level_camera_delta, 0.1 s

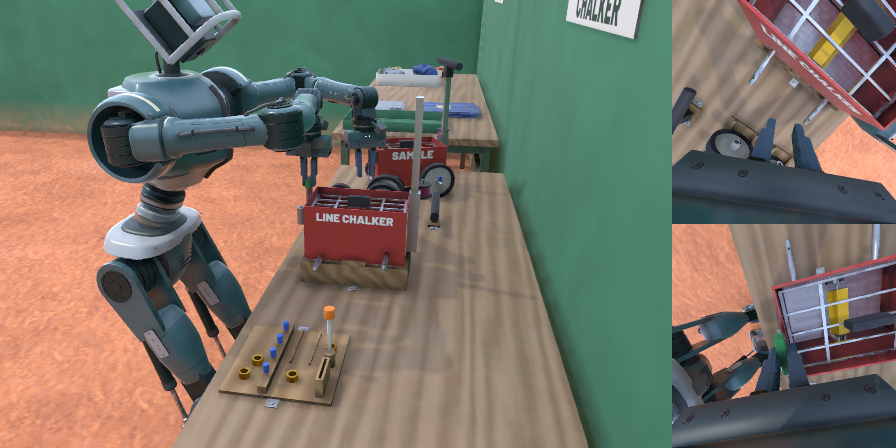R -69 468 1418, 0 100 1, 98 0 -18, 11. L 85 487 1561, 3 100 -9, -97 0 -26, 24. Base. Camera 1459, 0 38 92, 100 0 0

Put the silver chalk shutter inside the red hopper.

R501515499499500499489 L500500500
